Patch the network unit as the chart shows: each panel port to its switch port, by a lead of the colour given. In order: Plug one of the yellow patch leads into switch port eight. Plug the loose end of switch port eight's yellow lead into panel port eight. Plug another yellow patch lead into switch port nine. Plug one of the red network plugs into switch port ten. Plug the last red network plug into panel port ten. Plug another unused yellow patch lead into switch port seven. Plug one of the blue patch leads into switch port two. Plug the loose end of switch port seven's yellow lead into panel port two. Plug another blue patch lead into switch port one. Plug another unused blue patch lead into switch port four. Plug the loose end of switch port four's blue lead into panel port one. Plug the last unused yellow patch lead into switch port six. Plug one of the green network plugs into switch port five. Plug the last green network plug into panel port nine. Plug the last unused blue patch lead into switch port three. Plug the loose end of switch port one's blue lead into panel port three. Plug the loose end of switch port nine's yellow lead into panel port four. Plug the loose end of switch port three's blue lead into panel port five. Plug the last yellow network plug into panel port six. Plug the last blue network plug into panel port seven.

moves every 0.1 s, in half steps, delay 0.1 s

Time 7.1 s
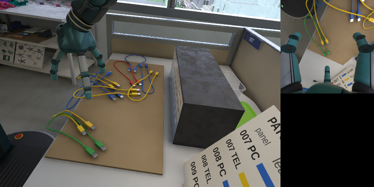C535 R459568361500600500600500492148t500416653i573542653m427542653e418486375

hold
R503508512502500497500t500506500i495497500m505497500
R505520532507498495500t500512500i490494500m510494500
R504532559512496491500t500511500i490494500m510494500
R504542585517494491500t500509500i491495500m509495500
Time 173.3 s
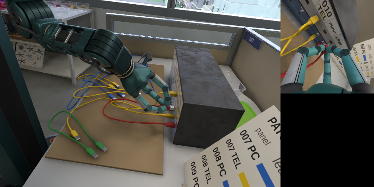C535 R521580351577563491521461411006t500484651i504502650m488507651e426533377

R507504498501506498500t499508496m508490494
R508506496501508496500t499508496m508490494
R508504496501508496500t499508496m508490494
R507504501t499508496m508490494
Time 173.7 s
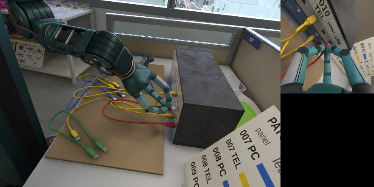C535 R522580350578562488517461410006t500484651i504502650m488507651e425533377

R510500500501502498500t499508496m508490494
R511498499t499508496m508490494
R511500499t499508496m508490494
R508500499t499508496m508490494
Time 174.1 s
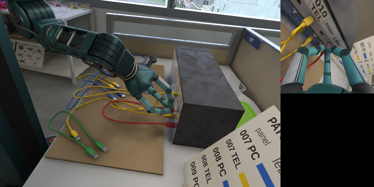C535 R524581350578561486514461409006t500484651i504502650m488507651e426533377

R510500497t499507497i501500500m507492495
Rt499508496i500499500m508491494
Rt499509496i498498499m509489493
Rt499510495i497497498m511488492
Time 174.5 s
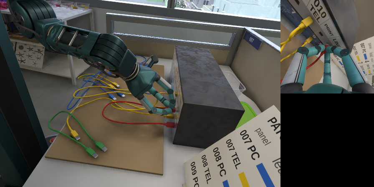C535 R525581350578561486514462409006t500484651i504502650m488507651e427532377

Rt499511494i495497497m512488491
Rt499512495m512487492
Rt499510496i496497498m512487492
Rt499510495i496497498m511488492
Rt499511495i497497498m512487491
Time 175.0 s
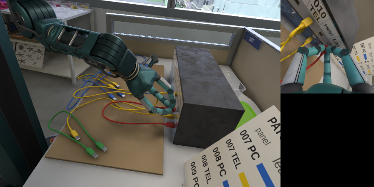C535 R525581350578561486514461409006t500484651i503502650m488507651e427532377

Rt499511494m512487491
R506500499t499513493i496497497m513486490
Rt499514493i495496497m514485489
R507500498t499513494i495496497m514485489
R508500499t499512494i495496497m514485489
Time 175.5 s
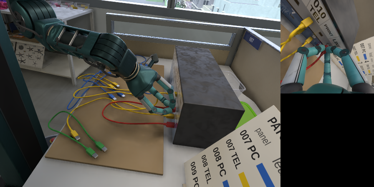C535 R525581350578561486514461409005t500484651i503502650m488507651e427533377

R510500497t499513494i495497497m513485490
Rt499513493i496497497m514485489
Rt499513493m514485489
Rt499513494i496497498m513485490
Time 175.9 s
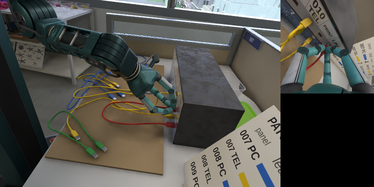C535 R526581350578561486514461409005t500484651i503502650m488507651e428532376

Rt499513494i497497498m513485490
Rt499513494i497497498m513485490
Rt499513493i497497498m513484489
Rt499510495i498498499m512489492
R504502498t500504498i499499499m504495497
R500500500t500499500i501500500m499500500
R496502499498498499500t500499500i501501500
R492506501498496499500t500499500i502501500m499501500
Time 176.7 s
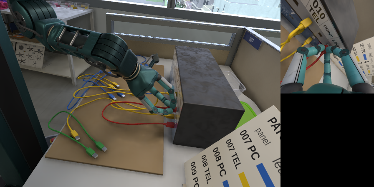C535 R526581350578561486514461409008t500482651i503502650m487508651e428532376

R488506503498494499500t500498500i503502501m499501500
R486506502500494497500t500499499i502501500
R486506502500494497500
R488506503498494499500t500502500m501500500
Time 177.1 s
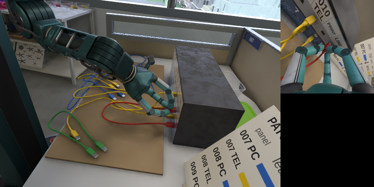C535 R524582350580559489517460410012t500481651i506504651m486508651e426533377

R493504502498496499500t500503501
Rt500504500
R500502500i498499499
Rt500499501i502501501m500500501
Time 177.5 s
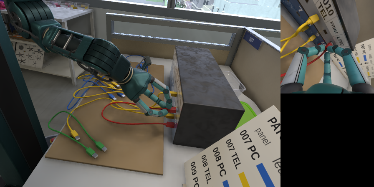C535 R522582351581559491519459411010t500484651i507504651m486508651e425533377

Rt500501502m502499501
Rm503498501
Rt500504500m504498500
Rt500505500i501501501m505497500
Rt500505500m505497500
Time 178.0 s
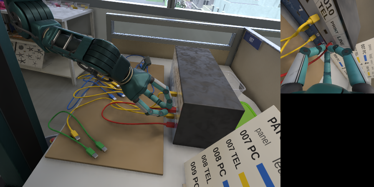C535 R522582351580559491519459411009t500486653i509505652m489507653e425533377

Rt500502499i498499499m503498498
Rt500509495i489494494m511493493
Rt500514493i483490490m518490489
Rt500511495i487492493m514492492
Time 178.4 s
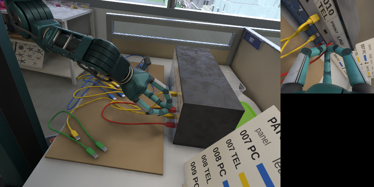C535 R522582351580559491519459411005t500488652i508505652m490506653e425533377

Rt500506498i493496497m509495496
Rt500505498
hold
hold
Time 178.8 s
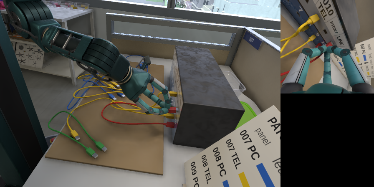C535 R522582351581558491519459411000t500490652i504503650m491505653e425533377

hold
hold
R500500500
hold
R503502500
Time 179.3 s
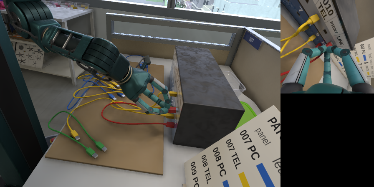C535 R522582351581559491519459411000t500490652i504502650m491505653e425533377

hold
hold
Rt500501499i502501500m503499498
Rt500494499i509505501m495503499
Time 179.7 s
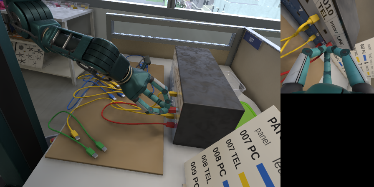C535 R522582351580559491519459411000t500490652i504502650m492505653e425533377

Rt500491500i512507502m492505500
Rt500491500i511506502m491505500
Rt500495501
Rm498501500
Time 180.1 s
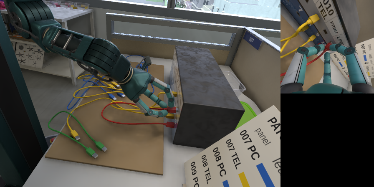C535 R522582351580559491519459411021t500481652i516509652m484509652e425533377

hold
Rt500501500i499499500
R501504498i499500500
R503504500t500504500i497498500m503498500
Rt500505500i496498500m504498500
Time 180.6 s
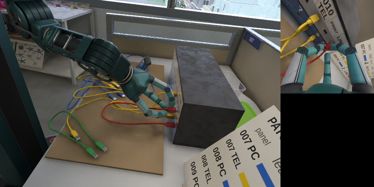C535 R522582351580559491519459411022t500480653i516510652m483510652e425533377

Rt500505500i496497500m504498500
Rt500505500i495497500m504498500
Rt500505500i495497500m504498500
Rt500501500i495497500m504498500
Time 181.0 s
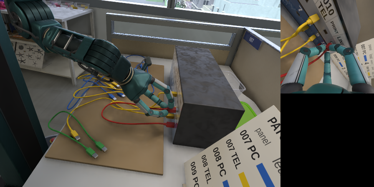C535 R523583351580559491519459411012t500486653i512507653m487507652e425533377

Ri495497500m501500500
Rt500506497i495497497m506497497
R501502498t500509496i493496495m507496495
Rm508495496
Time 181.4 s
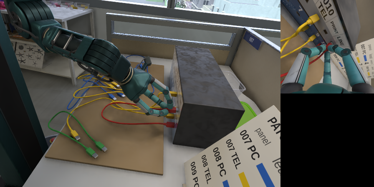C535 R522582351581559491519459411007t500488653i509505653m489506652e425533377

Rt500507497
Ri493496496
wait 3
R504498501
R507494501
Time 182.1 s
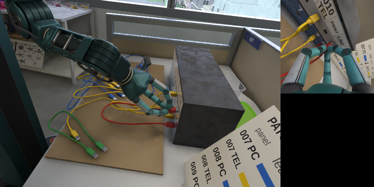C535 R522583351581559491519459411005t500488653i508505652m490506652e425533377

R511494499
R514496498
R518496496
R521496496
